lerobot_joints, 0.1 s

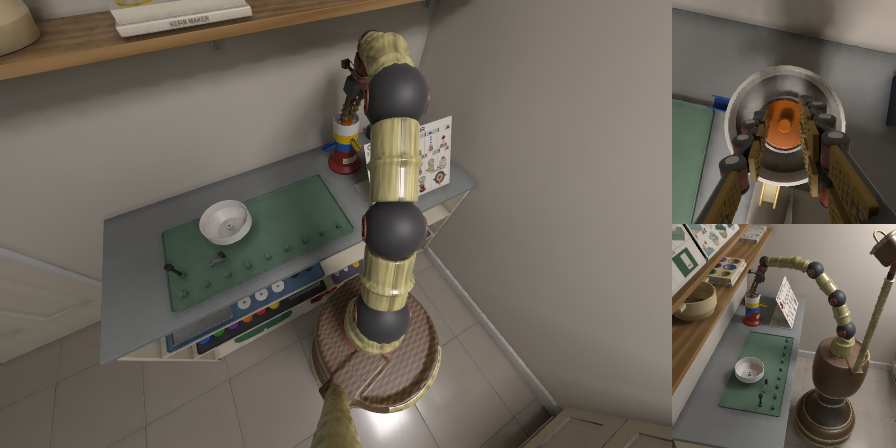R joints 41 30 14 61 15 61 132, 660 -466 264, 34 1 -94, 2 -100 0, 28. Torso joints 140. Base. Camera 30 140 817, 40 -35 -85, -66 -75 0
{"j1.pos": 41.2, "j2.pos": 29.8, "j3.pos": 14.2, "j4.pos": 61.1, "j5.pos": 15.1, "j6.pos": 60.7, "j7.pos": 132.0, "grip.pos": 21, "t1.pos": 139.5, "forward.pos": 0.0, "left.pos": 0.0, "turn_left.pos": 0.0}

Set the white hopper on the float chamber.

{"j1.pos": 41.2, "j2.pos": 29.8, "j3.pos": 14.2, "j4.pos": 61.1, "j5.pos": 15.1, "j6.pos": 60.7, "j7.pos": 132.0, "grip.pos": 27, "t1.pos": 139.5, "forward.pos": 0.0, "left.pos": 0.0, "turn_left.pos": 0.0}
